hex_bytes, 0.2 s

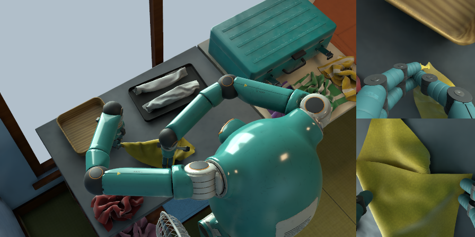R -1 1655 845, 2 97 23, -11 23 -97, 116, tips 0 -67 145, 12 66 146, -12 66 146. L -212 1591 858, -2 100 -2, 48 3 88, 0, tips 0 5 146, 12 -1 146, -12 -3 148. Base. Camera 2466, 2 85 52, 100 -2 0

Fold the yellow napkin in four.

800800800800800800112800800800800800800800800800800800800800800800FFF800800800800800800800800800800800800
